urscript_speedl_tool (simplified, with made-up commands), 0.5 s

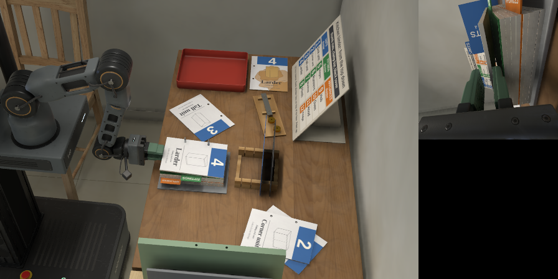R -162 1390 1259, 99 5 -10, -5 100 0, 16. Base. Camera 1464, 0 73 69, 100 0 0

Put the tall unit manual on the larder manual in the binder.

speedl(in_tool([-0.023, -0.027, -0.019, -0.02, -0.04, 0.05]), a=5)
rq_move(175)
set_base([0.000, 0.000, 0.000])
